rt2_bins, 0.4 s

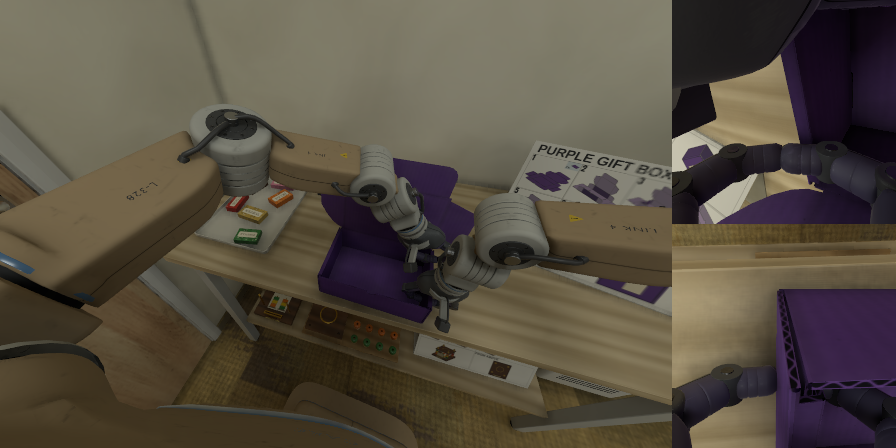R 404 -86 11, 19 9 -98, 0 100 9, 5, tips 0 -11 128, 0 11 129. L 477 -100 79, 21 -57 -79, 16 82 -55, 0, tips 0 5 127, 0 -6 128. Base. Head 19 45. Camera 104 27 518, 66 23 -71, 33 -94 0

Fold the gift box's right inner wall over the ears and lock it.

0 128 128 128 128 128 128 255 128 128 128 128 128 128 127 128 129 128 128 128 255 128 132 131 128 122 132 128 128 128 128 128
